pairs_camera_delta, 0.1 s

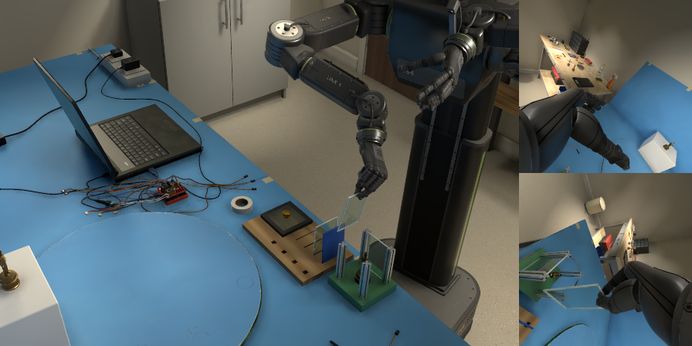R 231 48 1417, -51 83 24, 50 51 -70, 0, tips 13 34 104, 15 44 106, 5 38 53, -8 35 48, -18 35 43. L 296 -176 1198, -92 37 10, -19 -67 71, 81, tips 13 10 103, 18 -89 104, 3 -89 105, -11 -90 102, -24 -88 86. Base. Camera 1142, 0 -80 -59

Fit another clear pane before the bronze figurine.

R: position x=+7 y=+12 z=-3 rotation rx=-0.6 ry=-0.3 rz=+0.0 thumb thumb_x=+3 thumb_y=+10 thumb_z=-3 index index_x=+0 index_y=-9 index_z=-4 middle middle_x=+0 middle_y=+0 middle_z=+0 ring ring_x=+0 ring_y=+1 ring_z=-1 little little_x=+1 little_y=-1 little_z=+0 | L: position x=+0 y=+0 z=+0 rotation rx=+0.0 ry=+0.1 rz=+0.0 | base forward=+0 left=+0 turn_left=+0.0
